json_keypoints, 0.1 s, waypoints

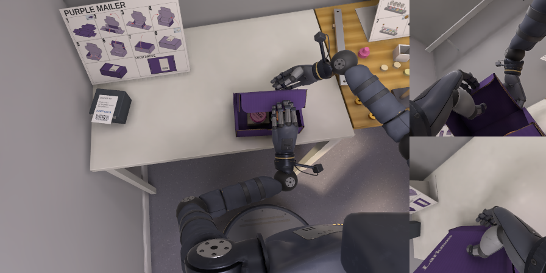R 612 -42 922, -25 91 -34, 68 -9 -73, 62, tips 15 8 125, 21 86 125, 4 86 125, -13 87 121, -28 88 109. L 487 -37 969, 97 -9 -23, -23 2 -97, 45, tips 15 -21 124, 20 -80 124, 5 -82 124, -12 -78 121, -28 -79 109. Base. Camera 137 198 1772, 35 4 -94, -11 -99 -8
{"right": {"points": [642.1, -150.7, 963.7, 584.3, -38.4, 952.4, 640.1, -45.9, 892.3], "thumb": [15.1, 8.3, 124.6], "index": [21.2, 85.6, 125.4], "middle": [4.2, 85.6, 125.3], "ring": [-12.6, 86.5, 121.4], "little": [-27.5, 88.1, 109.4]}, "left": {"points": [370.7, -27.0, 997.1, 479.5, -36.7, 937.6, 494.5, -38.1, 1001.3], "thumb": [14.9, -20.6, 124.1], "index": [20.1, -80.3, 123.6], "middle": [5.3, -81.8, 123.9], "ring": [-12.0, -77.7, 120.6], "little": [-27.9, -79.2, 109.0]}, "base": [0.0, 0.0, 0.000]}

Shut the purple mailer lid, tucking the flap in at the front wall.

{"right": {"points": [643.2, -148.0, 964.1, 581.2, -38.1, 949.8, 639.4, -44.2, 891.1], "thumb": [15.0, 8.1, 124.5], "index": [21.2, 85.3, 125.4], "middle": [4.2, 86.0, 125.3], "ring": [-12.6, 86.3, 121.3], "little": [-27.1, 87.9, 109.3]}, "left": {"points": [368.4, -24.5, 993.7, 472.9, -35.0, 927.3, 492.0, -37.0, 989.2], "thumb": [14.8, -18.8, 124.1], "index": [20.0, -79.3, 123.4], "middle": [5.7, -78.4, 123.3], "ring": [-12.3, -76.1, 121.2], "little": [-27.4, -78.6, 109.0]}, "base": [0.3, 0.0, 0.000]}
